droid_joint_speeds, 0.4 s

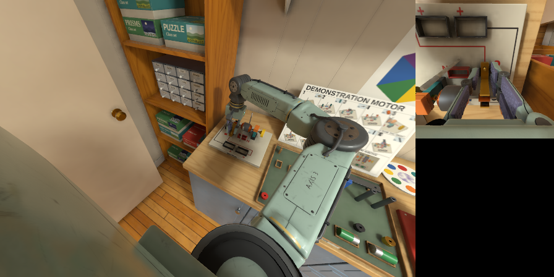R joints 21 101 -93 85 101 -88 64, 759 214 61, 0 0 -100, 0 100 0, 24. Torso joints 608. Base. Camera 225 42 559, 59 36 -72, 52 -85 0

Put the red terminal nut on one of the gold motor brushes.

[0.05, 0.24, 0.21, -0.05, 0.22, -0.23, -0.12, 0.80, -0.001, 0.000, 0.000, 0.000]
